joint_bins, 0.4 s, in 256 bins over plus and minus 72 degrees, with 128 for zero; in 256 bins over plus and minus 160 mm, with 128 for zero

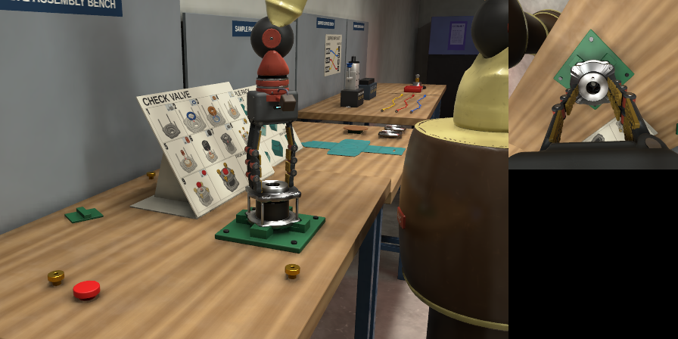R joints -1 14 29 115 0 22 65, 466 5 112, -1 0 -100, 90 43 -1, 61. Torso joints 328. Base. Camera 424 966 390, 8 -96 -26, -100 -8 0

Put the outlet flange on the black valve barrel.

128 130 129 127 128 126 128 138 128 128 128 128
